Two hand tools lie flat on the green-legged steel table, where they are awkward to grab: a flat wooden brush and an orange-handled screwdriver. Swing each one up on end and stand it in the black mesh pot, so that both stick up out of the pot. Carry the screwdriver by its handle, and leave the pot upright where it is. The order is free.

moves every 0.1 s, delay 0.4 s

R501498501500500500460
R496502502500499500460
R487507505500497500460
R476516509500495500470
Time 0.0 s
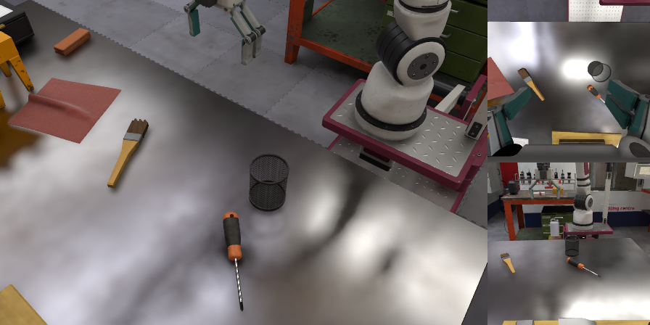C549 R488612418500600501579500438120e572536441

R465526512500492500500
R460534513499490500500
R459538514499491501500
R460538514500492501500
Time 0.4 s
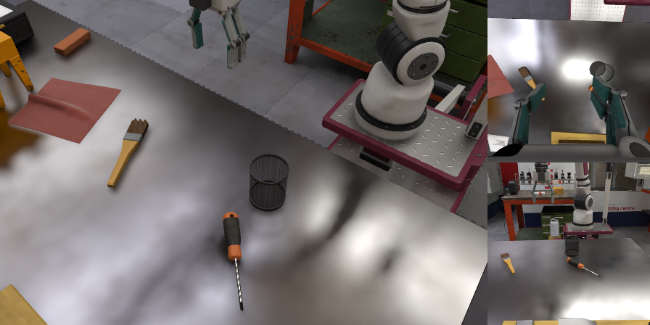C549 R483616420500600501581500442069e566537440

R461538512500492501500
R462539512500492501500
R462541513500493501500
R463541513500493501500
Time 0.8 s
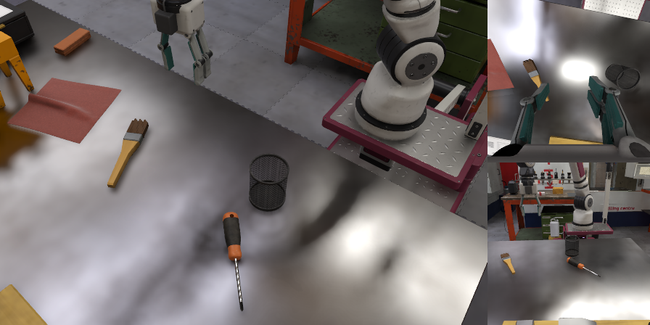C549 R465632426501600500589499454068e547543439

R464542511499492501500
R465544511499492502500
R468544510500492502500
R472543509500491501500
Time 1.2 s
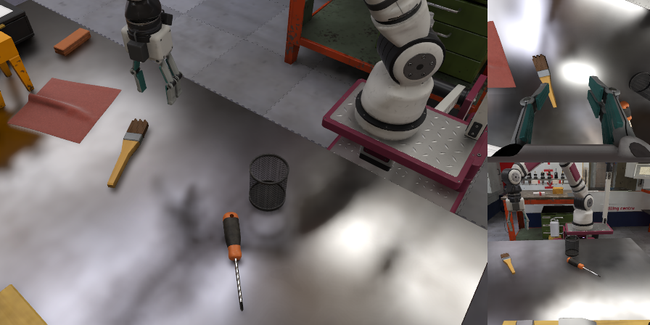C549 R448651432501600500593499464068e528555440

R478541507500491501500
R486531505500494502500
R494520502500497501500
R498508500
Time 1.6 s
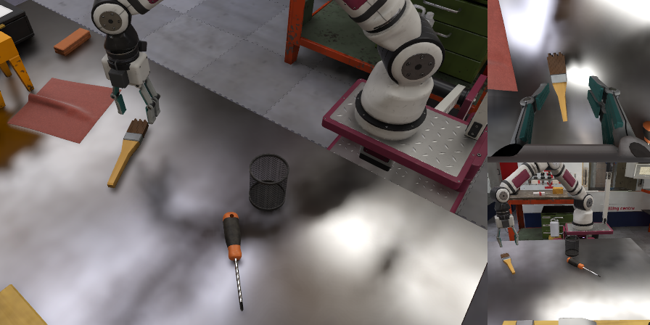C549 R434671436501600500597499476068e512570442

R501502500500499501500
R501498500
hold
hold
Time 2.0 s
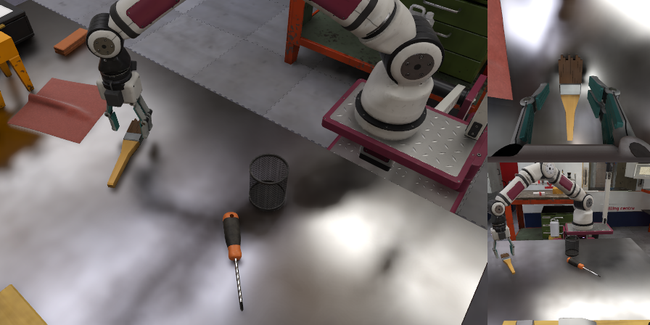C549 R430681437501600500598499482068e506578443

hold
hold
R502496500
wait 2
R501498500
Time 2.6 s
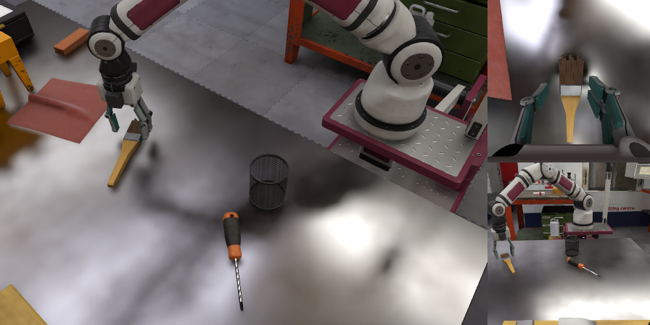C549 R430681437500600500598500483068e507577443

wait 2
R501499500
R501501499
R501503498
R501504498
R501504499
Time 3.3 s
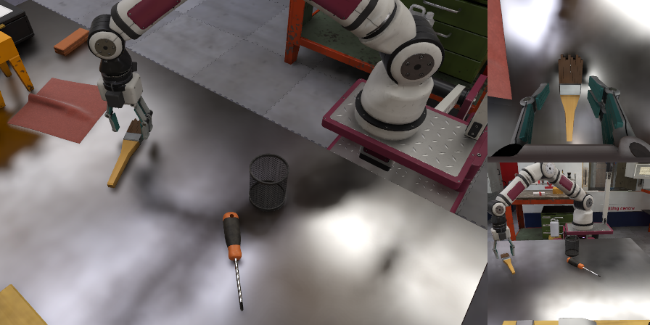C549 R430681437500600500598500483068e507577443

R502503499
R502503500
R501503500499500500500
R501504500
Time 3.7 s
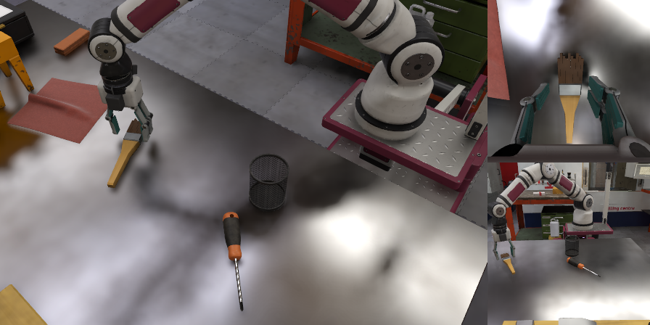C549 R430683437500600500598500483068e506578443

R501503500
R501503500
R501503501
R501498500
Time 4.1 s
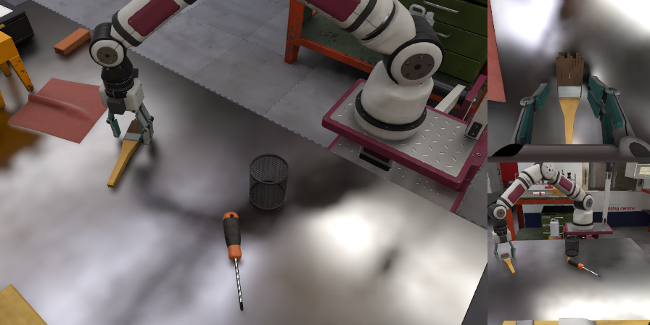C549 R430685436500600500598500483068e505579443

hold
hold
R501498501
hold
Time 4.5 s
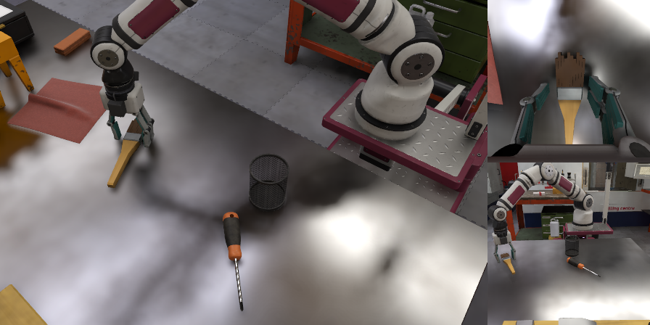C549 R430687436500600500598500483068e505580443

hold
R501498500500500500482
R501496500
R501494500500500500460
R501496500500500500460
R501497500500500500490
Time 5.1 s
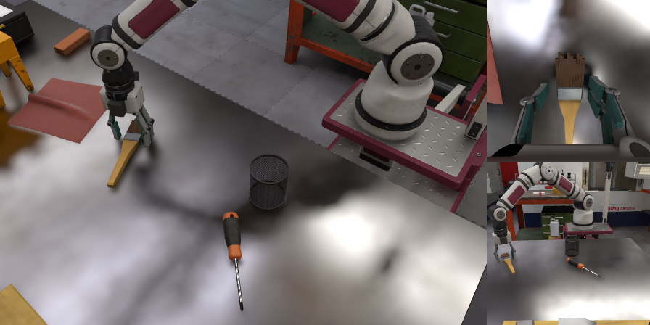C549 R430687436500600499598500483068e505580443

R501498501500500500490
R501496501500500500490
R501491500
R503484499
R508472497502500501500
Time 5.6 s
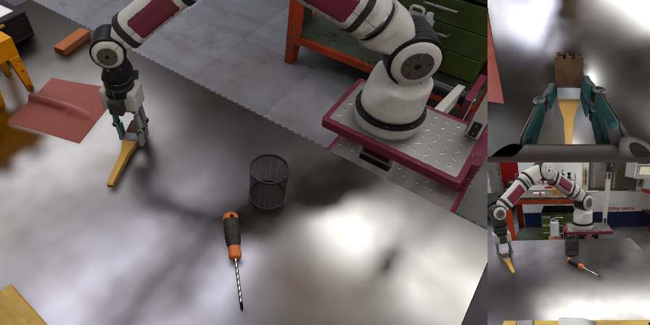C549 R430686436500600500598500483041e505579443

R515461495504499501500
R524454492509496501500
R532453490514494501500
R538454488517493501500
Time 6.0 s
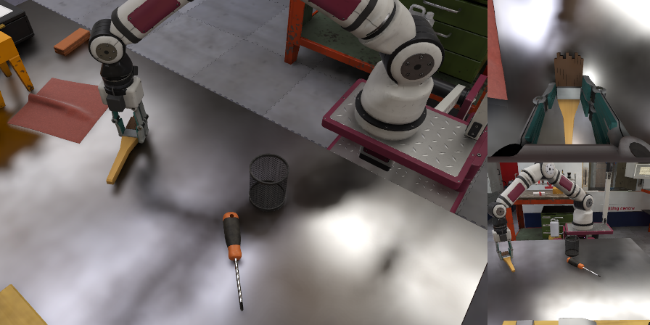C549 R432680436500600501598500483041e508575442

R540458487518493501500
R543460486518493501500
R545462485518493501500
R546464484518493502500
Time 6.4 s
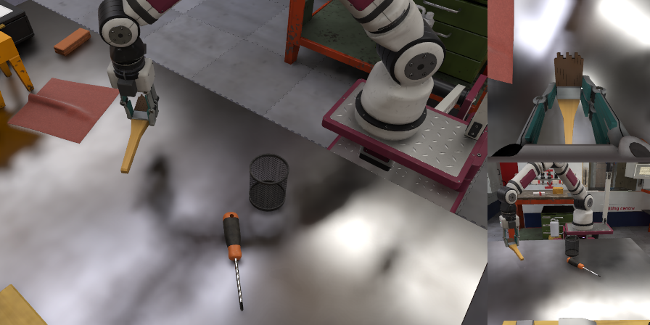C549 R444660431497598518599505491041e523560433

R547466484517494502500
R548467484518494501500
R548468484518493501500
R549470483519492502500
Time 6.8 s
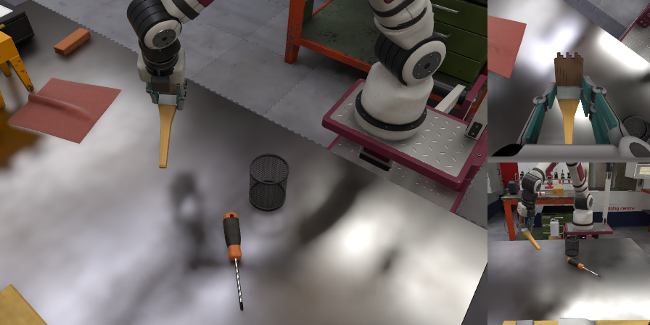C549 R462645424491590542600509503041e541548424

R549471483520493502500
R546475483522492502500
R543478484523492502500
R535484487523492502500
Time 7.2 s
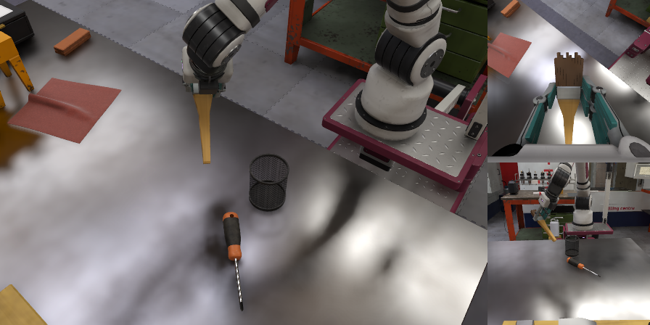C549 R483632417483576562598509516041e558542421

R525490490522492502500
R514495494517494502500
R506498498510496501500
R502499500505498500500
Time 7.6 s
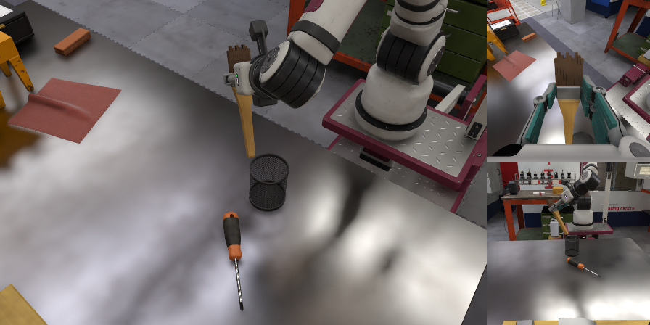C549 R501623410472552580595504531041e565541416

hold
hold
hold
hold
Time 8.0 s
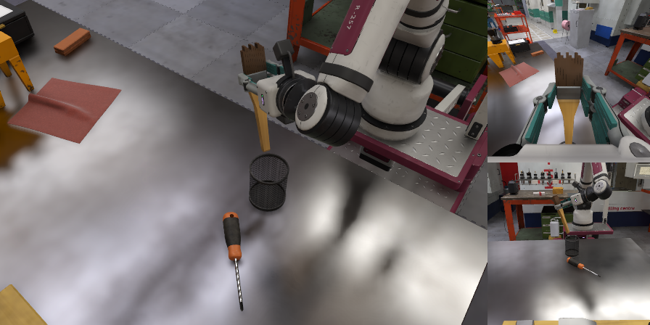C549 R504622408465537586593500538041e565543410

hold
R500499502
R500499503
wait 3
R501506497
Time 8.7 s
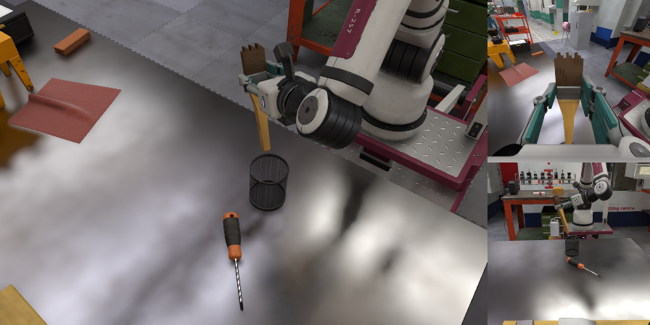C549 R504622408465537586593499538041e564543410

R502515493500500501500
R504525489
R505533487
R506537486
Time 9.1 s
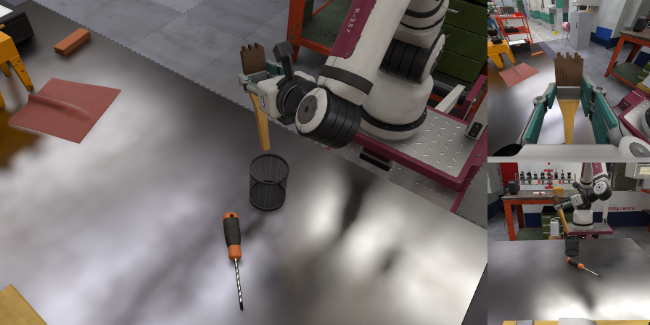C549 R504623408465537586593499538041e564544410

R506537487499500500500
R506532489
R505526492
R504517495
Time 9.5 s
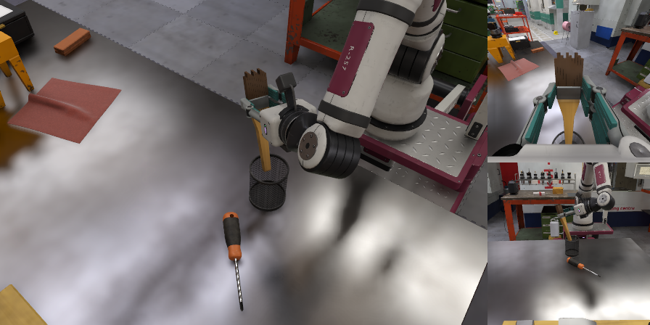C549 R506637402465536587593500538041e559550399

R502511497e493508493
R501505498
R501502499
hold
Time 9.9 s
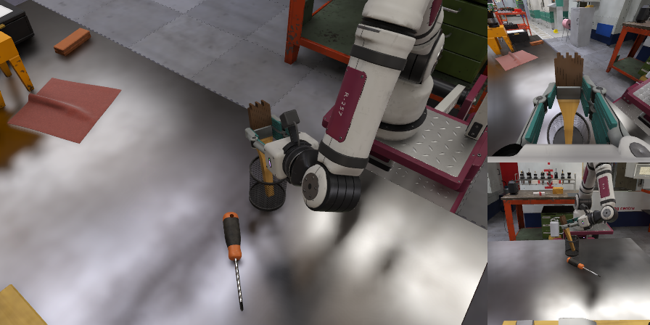C549 R508649398464536586593501538041e555557391

hold
hold
R500498501500500500500
hold
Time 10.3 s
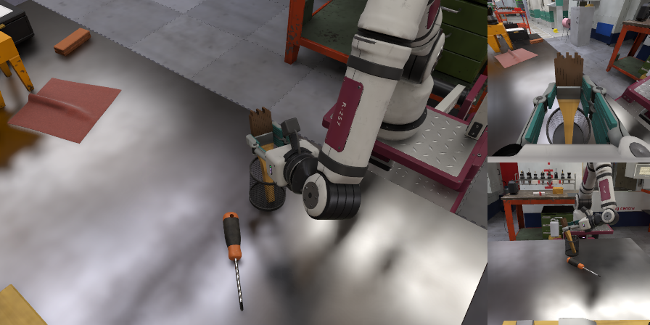C549 R508651397464536586593501538041e554558390

hold
hold
R501499501500500500523
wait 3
R501496498
R504491490
R508484478
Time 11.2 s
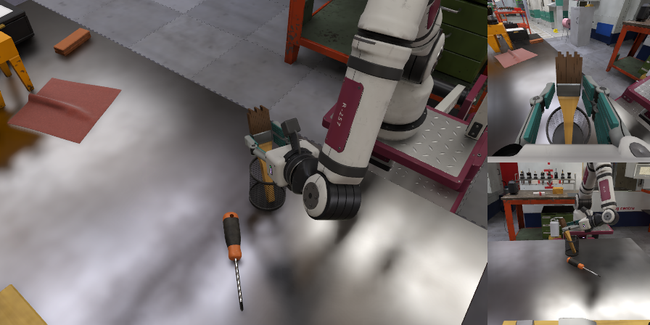C549 R508651397464536586593500538065e554558390

R511475464499500500500
R510472455496501499496
R504477457487502496500
R496487465479504494500
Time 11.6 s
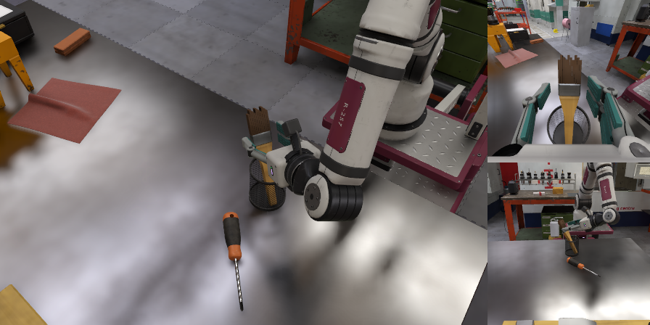C549 R509649394464536586593501538064e556558389

R490496475475505493500
R486506482474505493500
R483512488472504493500
R481517492472504493500
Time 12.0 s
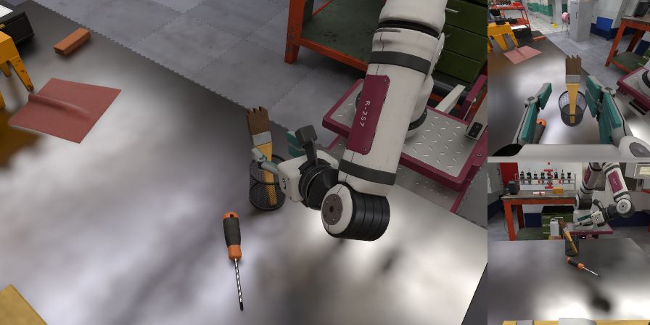C549 R512640376468549581593502536060e558556391

R480521495472505493500
R480525497472505493500
R481529499472505493500
R482533500472504492500
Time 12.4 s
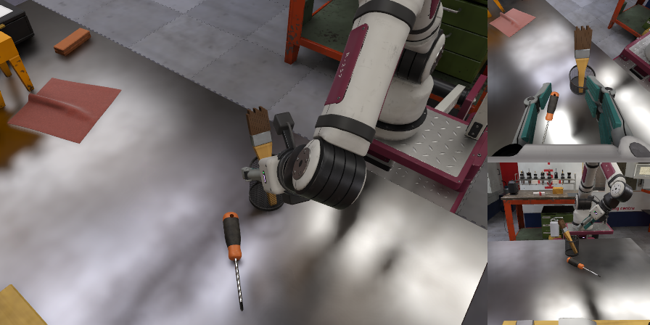C549 R505643368479579558596505528060e554551401

R484535501472504492500
R487535502473505493500
R491533501476505494500
R494529501481503496500
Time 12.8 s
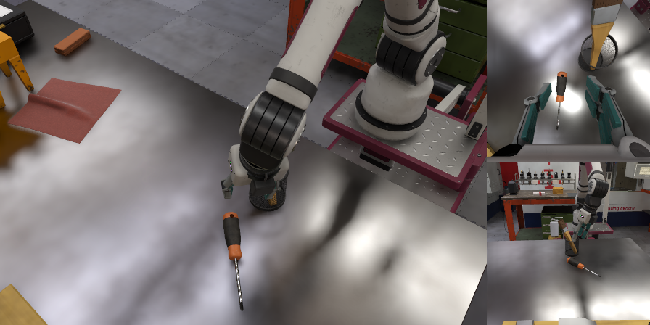C549 R497656366492597524598504519060e547549411

R497522502490502498500
R500514502
R501505501499500500500
hold
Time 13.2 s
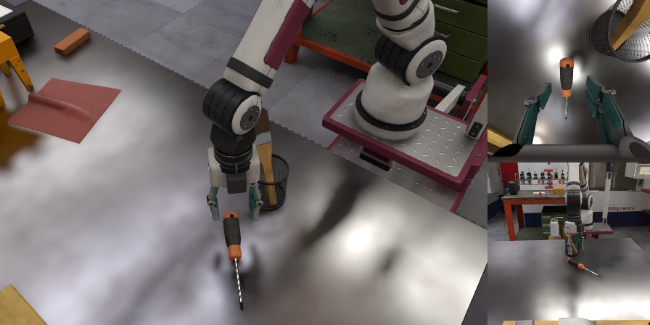C549 R492671366502599488599500512060e536552421

hold
hold
R500499501
hold
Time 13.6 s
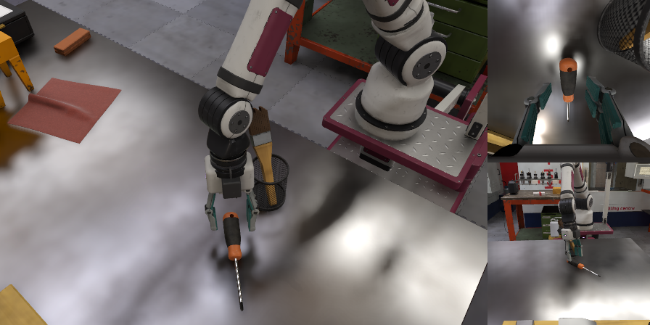C549 R492677367502598483599499511060e534554421

R500500500
R500502500
R500503500
R500503500
R500503500
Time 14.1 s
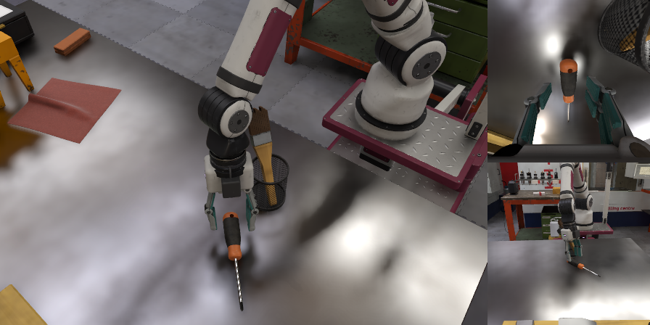C549 R491677367502598483599500511060e533554421

R501503501500500501500
R501504501
R501504501
R500503501
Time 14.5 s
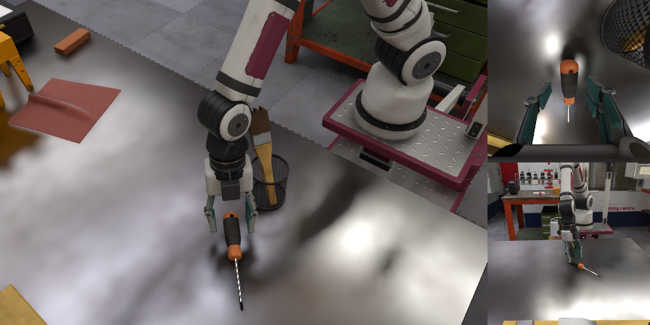C549 R491679366502598483599500511060e532555421

R500503501
R500503500
R501503500
R501503501
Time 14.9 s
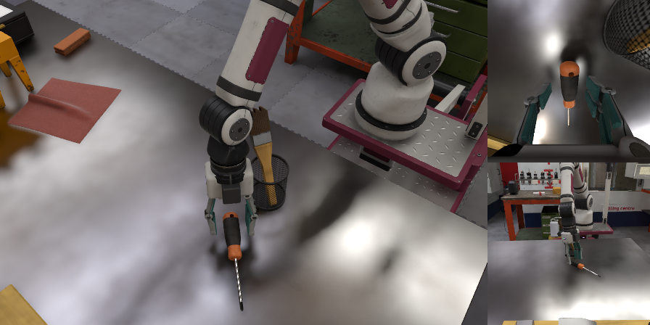C549 R491681366502598483599500511060e531556420

R500504501
R500503501
R501502500
hold
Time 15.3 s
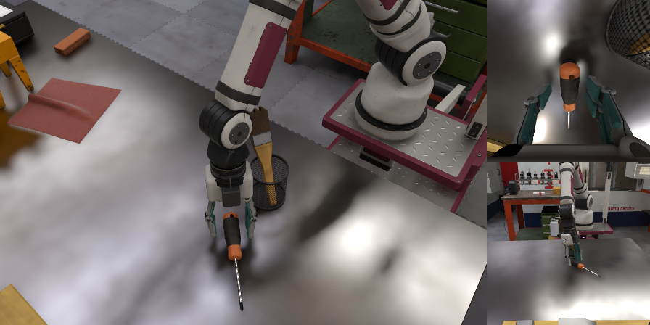C549 R491683366502599483599500511060e530557419

hold
R500498501
hold
hold
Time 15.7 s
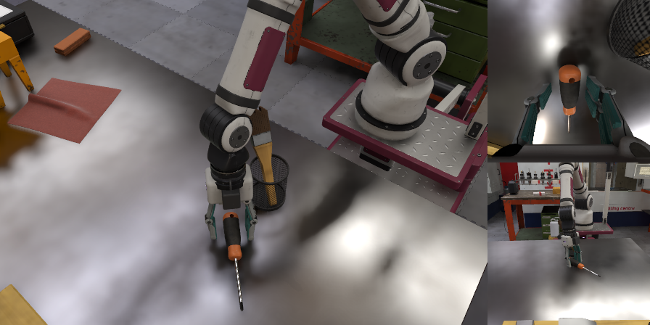C549 R491685366502598483599500511060e529558419

hold
hold
R501498500
hold
R501498500
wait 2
R501498500499500500482
R501497500499500500460
R500497501500500500460
R500498501500500500460
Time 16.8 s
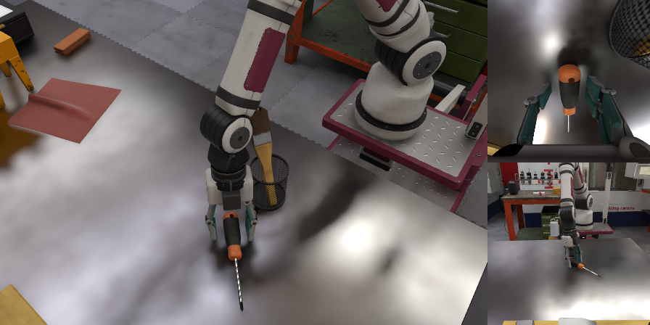C549 R491685366502599483599500511060e529558419

R500499500500501500490
R501497500500501500490
R501492501500500500490
R502483501
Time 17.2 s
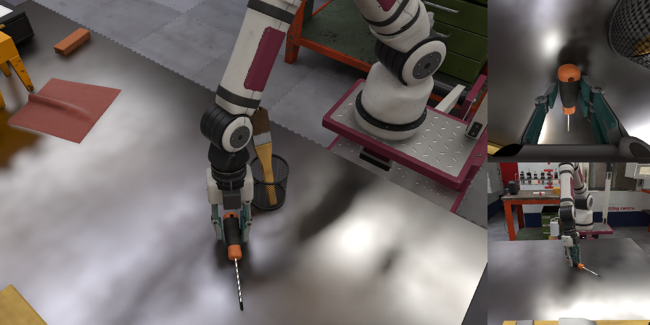C549 R491685366502598482599500512033e529558419

R504469503503499502500
R508458504506498504500
R513452507513495508500
R516452509519493512500
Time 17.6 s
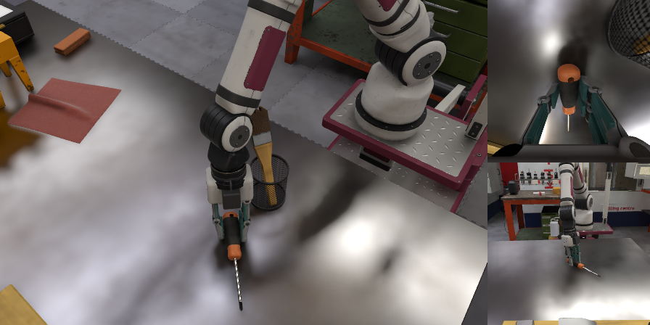C549 R491683366502598482599500511032e531556420

R518453510522493514500
R519456512523493514500
R520457513524492515500
R520459513523492515500
